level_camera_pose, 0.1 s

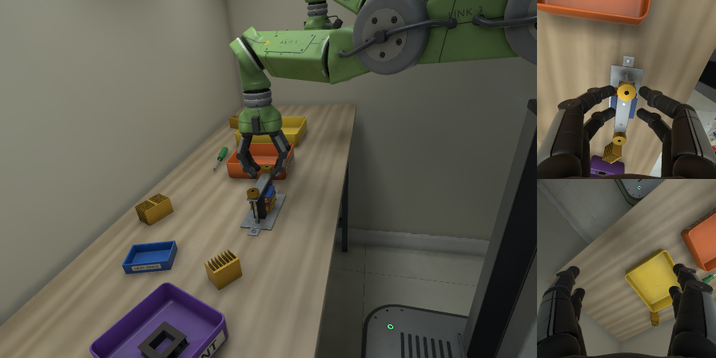R 139 206 1061, 0 100 0, -78 0 -63, 126, tips 18 -74 147, 18 74 147, -18 74 147, -18 -74 147. L -45 341 662, -1 100 -7, 98 0 -18, 33, tips 18 24 147, 18 -24 147, -18 -24 147, -18 24 147. Base. Camera 435, -5 49 87, 99 11 0
R535552515500600500422500437126t500500500i500500500m500500500r500500500 L489585416499600493598500482033t500500500i500500500m500500500r500500500 B500500500

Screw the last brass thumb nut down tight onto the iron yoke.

L491585416502600493595500532032
